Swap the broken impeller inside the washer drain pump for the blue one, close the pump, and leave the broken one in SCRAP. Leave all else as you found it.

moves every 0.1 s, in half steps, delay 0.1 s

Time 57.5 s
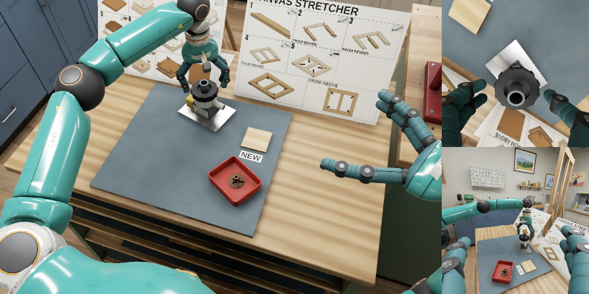C553 R547609338428508569568488572126t500425646i512574647m488574647e589679292 L482669431503600501402503478083t500551646i512450647m488451647e424623382

hold
L498516501t500497500i500501500m500501500
L496530500t500492500i500505500m500505500
L496524501i500507500m500507500
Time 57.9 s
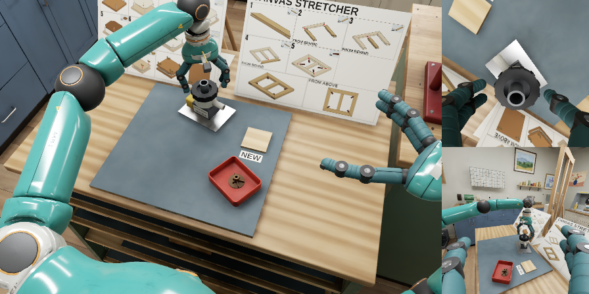C553 R547609337428508569568488572126t500425646i512574647m488574647e589679292 L482670431503600501402503478083t500550646i512450647m488451647e424624383

Lt500490500i500511500m500511500
L502500499t500498500i500511500m500511500
Lt500506500i500511500m500502500
Lt500499499i500502499m500503499
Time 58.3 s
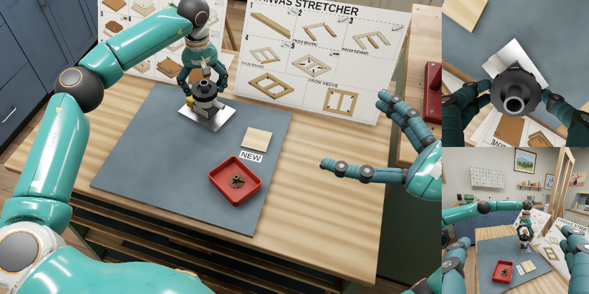C553 R547609337428508569568488572126t500425646i512574647m488574647e589679292 L482673431503600501402503478069t500544646i512458647m488458647e423625383

Lt500490499i500505499m500507499
Lt500483498i500510498m500512498
L498500501500506500500i500512499
L498500501500544500500t500483498i500516498m500517498
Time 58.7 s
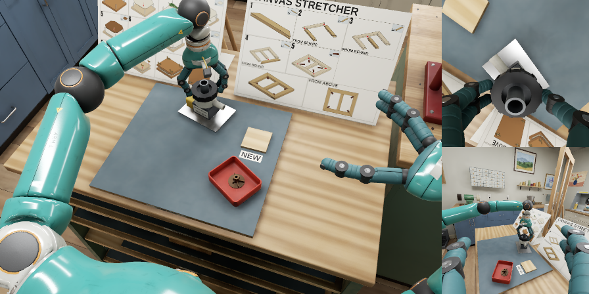C553 R547609337428508569568488572126t500425646i512574647m488574647e589679292 L482673431503600501402503478066t500543646i512460647m488459647e423626383

L499502503500584500500i500516498m500518498
L497502503500602500500
L498502505500606500500i500512498m500516498
L500502504500606500500
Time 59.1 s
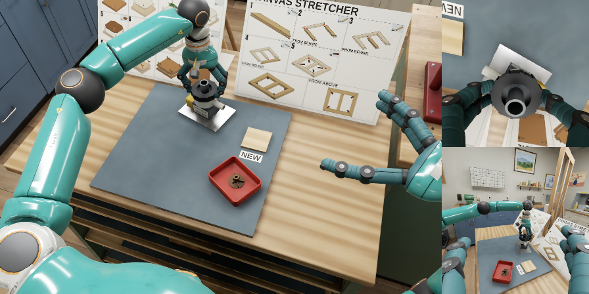C553 R547609337428508569568488572126t500425646i512574647m488574647e589679292 L482673430503600499404503528063t500543645i512464647m488461647e424626383

L500502504500606500500
L501502504500608500500
L503502503500608500500
L503502503500606500500
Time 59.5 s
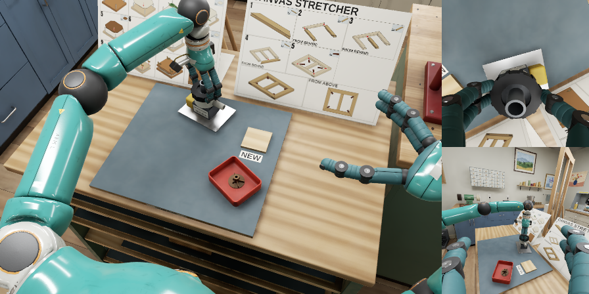C553 R547609337428508569568488572126t500425646i512574647m488574647e589679292 L481673431501600498452503588063t500542645i512464646m488461647e425627383

L505502502498608501500
L507502502497608499500
L506502500499608498500
L506502500499608498500
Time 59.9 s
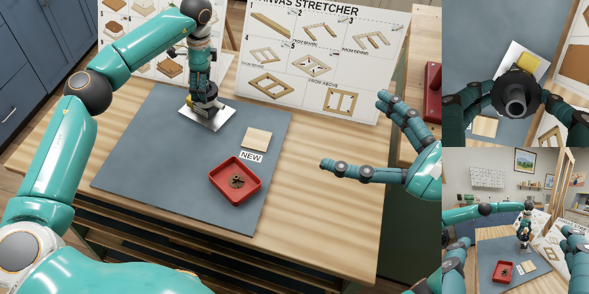C553 R547609337428508569568488572126t500425646i512574647m488574647e589679292 L481673431499600497527503596063t500542645i512464647m488461647e427628383

L507502497498608501500
L507502497498608501500
L507502495498608501500
L506502493497608499500
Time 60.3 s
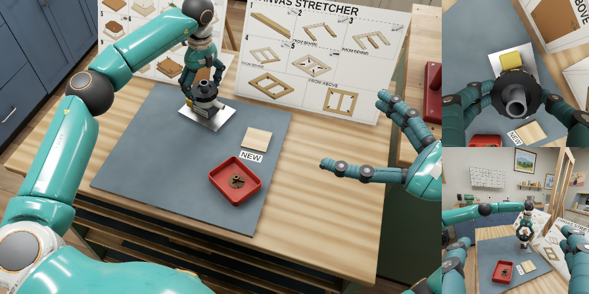C553 R547609338428508569568488572126t500425646i512574647m488574647e589679292 L481674432497600499588503548063t500542645i512464646m488461647e428628383

L506502493497608499500
L503502492498608501500
L503502492498608501500
L502502493498608501500
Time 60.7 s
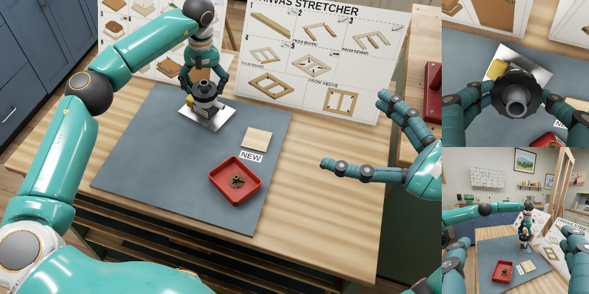C553 R547609338428508569568488572126t500425646i512574647m488574647e589679292 L482674432498600501596503472063t500542645i512464646m488461647e427628383

L502504493498608501500
L500504494500608500500
L499504496500608500500
L499504496498608501500
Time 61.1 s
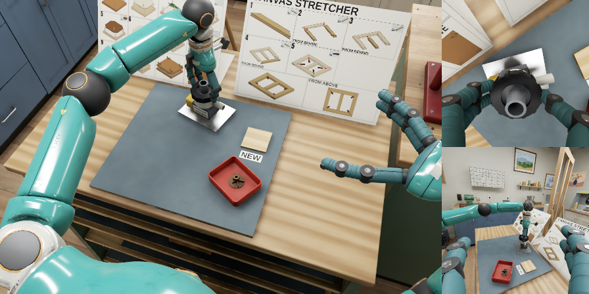C553 R547609338428508569568488572126t500425646i512574647m488574647e589679292 L482674432499600503548503412063t500542645i512463646m488461647e425629383

L497504497499600503500t500488499i500509499m500512499
L497502497499562503500t500496500i500503500m500504500
L495502498498522501500t500501500i500499500m500499500
Lt500502500i500498500m500498500
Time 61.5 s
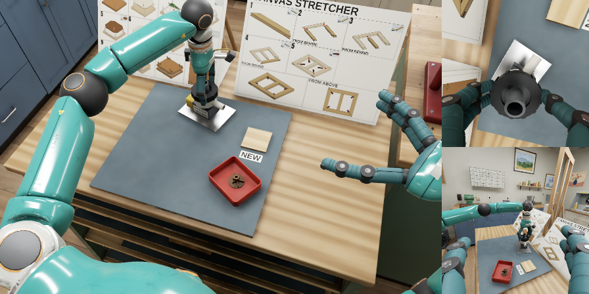C553 R547609338428508569568488572126t500425646i512574647m488574647e589679292 L482674431500600503484503401063t500542645i512463647m488460647e424629384

L496502500500502500500t500504500i500498500m500498500
L496502500t500505500i500497500m500497500
Lt500505500i500492500m500496500
Lt500503500i500492500
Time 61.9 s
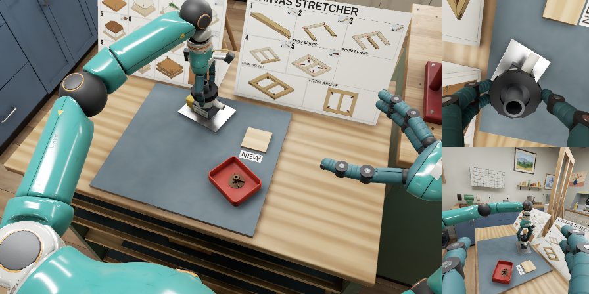C553 R547609337428508569568488572126t500425646i512574647m488574647e589679292 L482674431501600503482503402071t500546646i512460647m488457647e424629384

L500500500500492500500t500502500i500490500m500496500
L500500500500456500500i500496500m500497500
L500500500500416500500i500499500
L502500499500396500500
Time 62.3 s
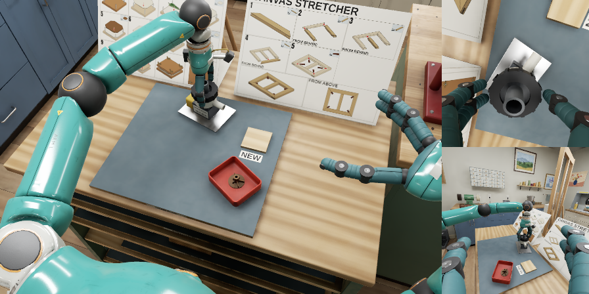C553 R547609338428508569568488572126t500425646i512574647m488574647e589679292 L482674431500600503496503400080t500549646i512450647m488453647e424629384

L502498499501394502500
L500498500501394502500e512492497
L500500500502392499500
L500500500502392499500
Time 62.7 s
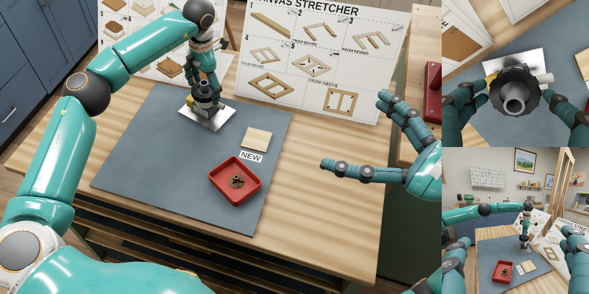C553 R547609338428508569568488572126t500425646i512574647m488574647e589679292 L482674431498600502567503426081t500549646i512451647m488452647e426628383

L501498502500394500500
L501500502500394500500
L500500500500394500500
L499500498502392499500
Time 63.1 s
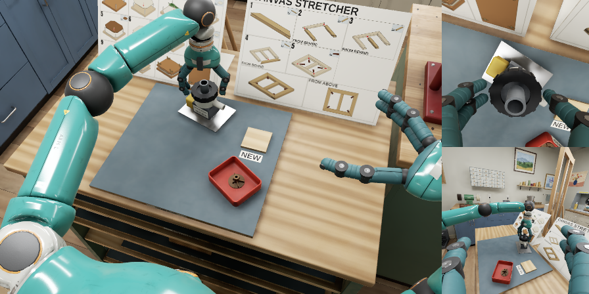C553 R547609338428508569568488572126t500425646i512574647m488574647e589679292 L482674431497600500600503497081t500549646i512451647m488452647e428628383

L500500500502392499500
L500500500500394500500
L502500499500394500500
L500500500501394502500
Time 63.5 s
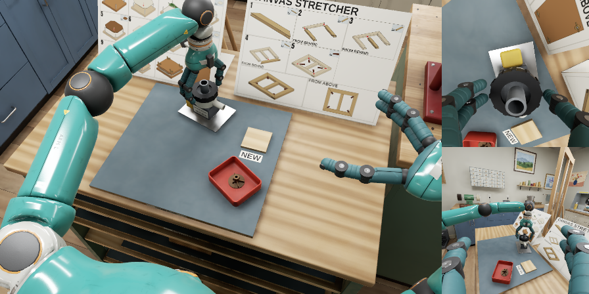C553 R547609338428508569568488572126t500425646i512574647m488574647e589679292 L482674431499600498572502569081t500549646i512451647m488452647e428628383

L498500501500392500500
L500500500500392500500
L500500500500394500500e493490498
L500500500500394500500
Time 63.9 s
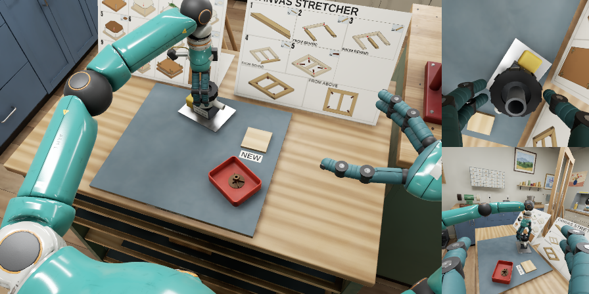C553 R547609338428508569568488572126t500425646i512574647m488574647e589679292 L482674431500600497500503600081t500549646i512451647m488452647e427628383

L498498501500400500500
L500502500500438500500
L500500500500476500500
hold
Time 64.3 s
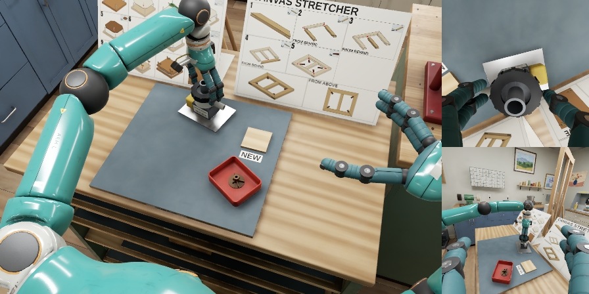C553 R547609338428508569568488572126t500425646i512574647m488574647e589679292 L482674431502600498439503579081t500549646i512451647m488452647e426626383

Lt500495500i500504500m500504500
Lt500488500i500512500m500511500
Lm500511500
Lt500503500i500512500m500512500
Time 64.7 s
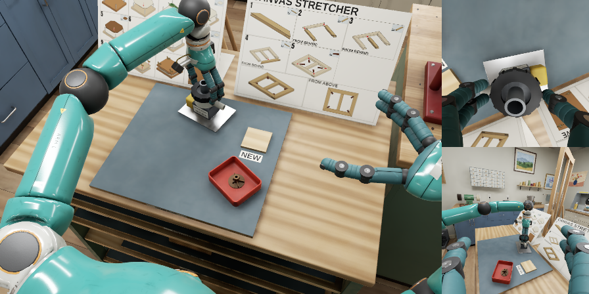C553 R547609338428508569568488572126t500425646i512574647m488574647e589679292 L482674431502600498438503578074t500546646i512455647m488455647e425626383

Lt500501500i500501500m500502500
Lt500492499i500505499m500505499
Lt500482499i500508499m500508499
Lt500481498i500510499m500510499
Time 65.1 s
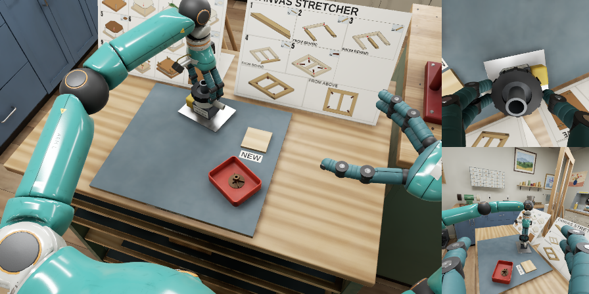C553 R547609337428508569568488572126t500425646i512574647m488574647e589679292 L482674431502600498438503578070t500547646i512459647m488460647e426626383

L500500500500508500500t500481497i500514498m500513498
L501500497500544500500i500515498m500514498
L501502497500584500500
L499502498500604500500t500482498m500513498
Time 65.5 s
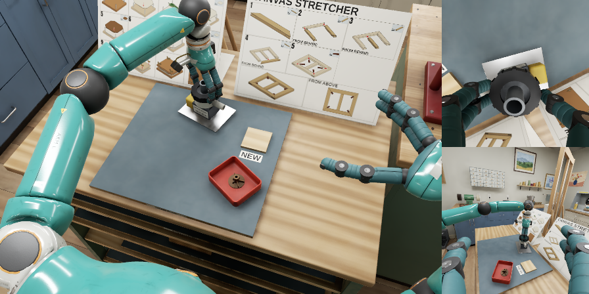C553 R547609338428508569568488572126t500425646i512574647m488574647e589679292 L482674431502600498448503586066t500544645i512460647m488461647e426627383

L499502498500608500500
L499502498498608501500
L499502498498608501500
L499502498500608500500
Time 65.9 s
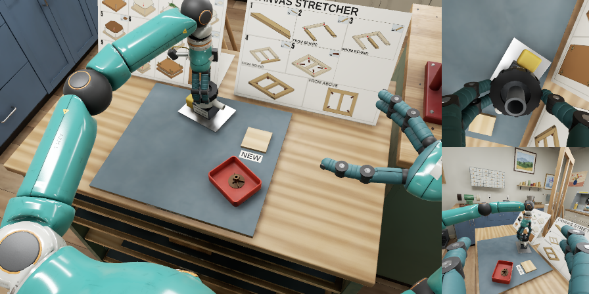C553 R547609338428508569568488572126t500425646i512574647m488574647e589679292 L482674431500600497523503597066t500544645i512460647m488461646e427627383

L500502500500608500500
L498502501498608501500
L500500500498608501500
L500502500500608500500
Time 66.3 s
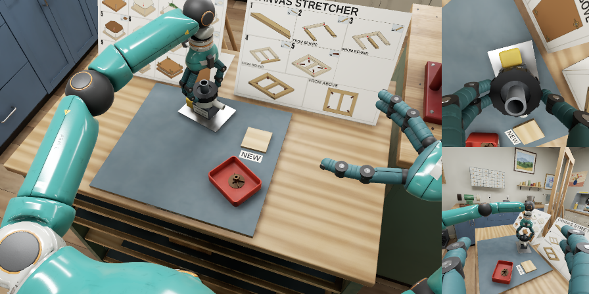C553 R547609337428508569568488572126t500425646i512574647m488574647e589679292 L482674431498600498586503551066t500544645i512460647m488462646e428628383

L500502500500608500500
L500500500500608500500
L501500502498606501500
L501502502498608501500
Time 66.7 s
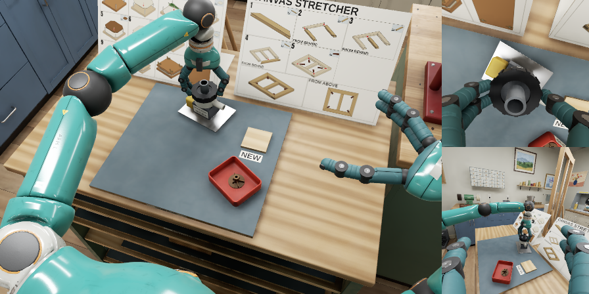C553 R547609337428508569568488572126t500425646i512574647m488574647e589679292 L482674431497600501596503474065t500543645i512460647m488461646e426628383

L500502500500608500500
L500500500500606500500
L503502501500606500500
L503502501500608500500
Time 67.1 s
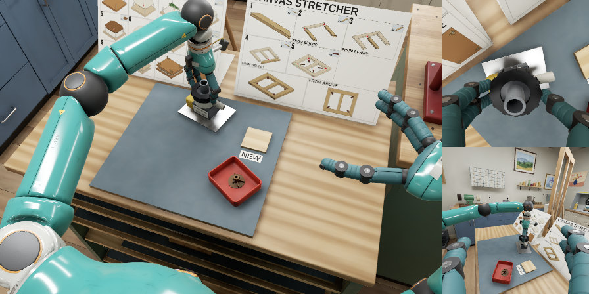C553 R547609337428508569568488572126t500425646i512574647m488574647e589679292 L481674431499600502549503413065t500544645i512460647m488461646e425629383

L502500499500602500500t500486499i500511499m500509499
L502500499498564501500t500495500i500504500m500503500
Lt500501500i500499500m500499500
Lt500502500i500498500m500498500
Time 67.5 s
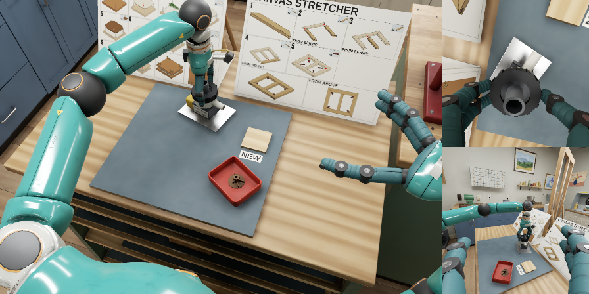C553 R547609338428508569568488572126t500425646i512574647m488574647e589679292 L481674431500600503484503401066t500544645i512460647m488461646e424629384

Lt500503500i500497500m500497500
Lt500504500i500497500m500497500
Lt500503500i500497500m500497500
Lt500501500m500497500
Lt500499500i500499500
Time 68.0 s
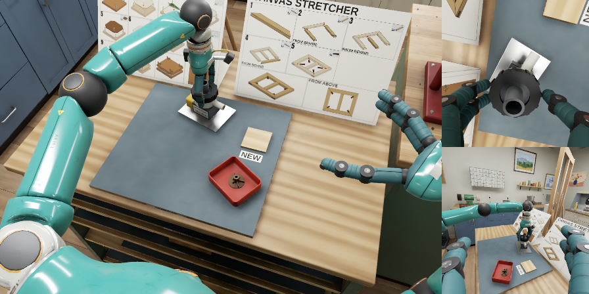C553 R547609338428508569568488572126t500425646i512574647m488574647e589679292 L482674431500600502483502402075t500549645i512455647m488457647e424629384

Lm500499500
Li500499500m500498500
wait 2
L500500500502456499500t500502500i500497500m500497500
L500500500502412499500
L500500500500394500500
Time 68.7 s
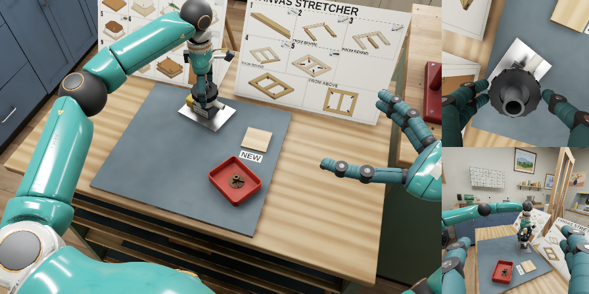C553 R547609338428508569568488572126t500425646i512574647m488574647e589679292 L482674431500600503505503400078t500548645i512453647m488453647e424629384

L500500500500394500500
L500500500500394500500
L501500502500392500500
L501500502501392502500
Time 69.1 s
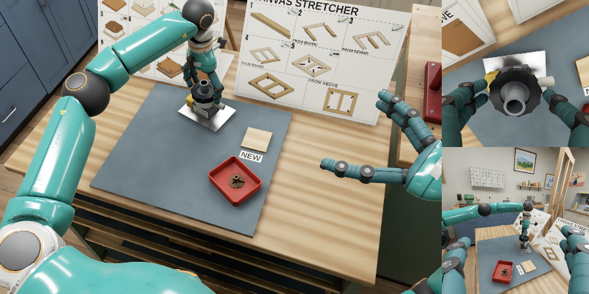C553 R547609338428508569568488572126t500425646i512574647m488574647e589679292 L482674431498600501574502433080t500549645i512452647m488452647e425629383

L500500500501392502500
L500500500502394499500
L500500500502394499500
L500500500500392500500
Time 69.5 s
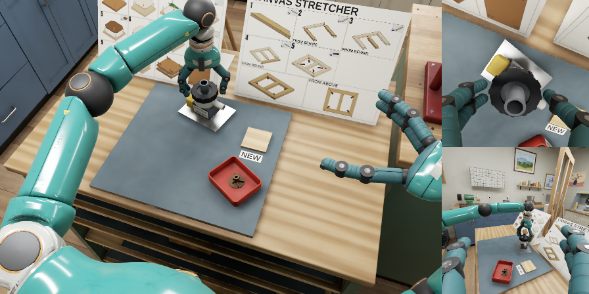C553 R547609338428508569568488572126t500425646i512574647m488574647e589679292 L482674431498600500600502506080t500549645i512452647m488452647e427629383

L500500500500392500500e504492499
L500500500501392502500
L500498500500392500500
L500502500500394500500
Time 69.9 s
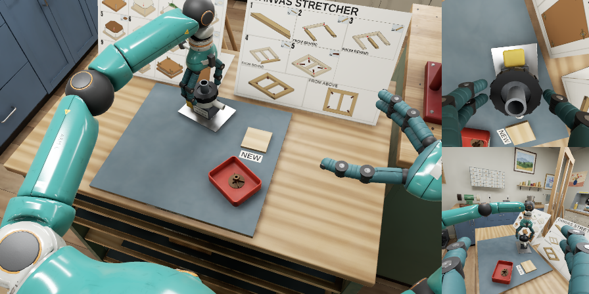C553 R547609337428508569568488572126t500425646i512574647m488574647e589679292 L482674431498600498565503576080t500549645i512452647m488452647e428628383

L498500501502394499500
L500500500502392499500
L500500500500392500500
L500500500500394500500
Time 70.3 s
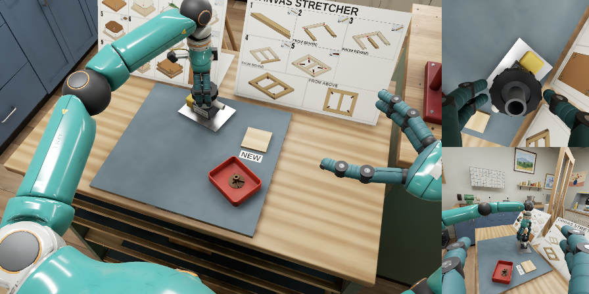C553 R547609338428508569568488572126t500425646i512574647m488574647e589679292 L482674431501600498501502600080t500549645i512452647m488452647e426627383

L500500500500400500500
L500500500500438500500
L500500500500478500500
hold
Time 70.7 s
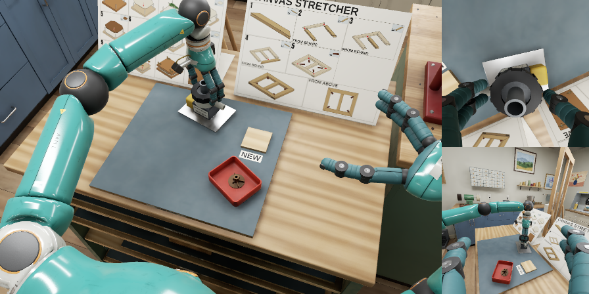C553 R547609338428508569568488572126t500425646i512574647m488574647e589679292 L482674431502600498438503579080t500549645i512452647m488452647e425627383

Lt500495500i500504500m500504500
Lt500487500i500512500m500512500
Li500512500m500512500
Li500512500m500512500
Lt500498500i500502500m500502500
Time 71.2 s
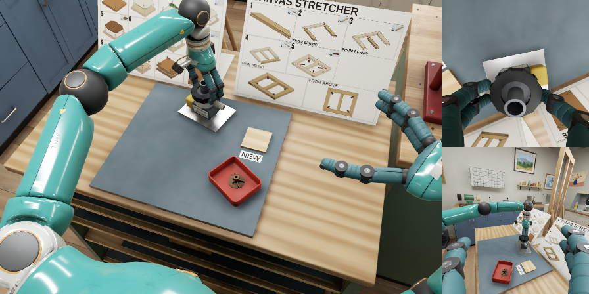C553 R547609338428508569568488572126t500425646i512574647m488574647e589679292 L482674431502600498438503578067t500543646i512458647m488458647e425627383

Lt500491499i500506499m500506499
Lt500483498i500510499m500510499
Lt500482497i500512498m500512498
L500500500500506500500t500481497i500514498m500514498
L500500500500544500500
L500502500498582501500
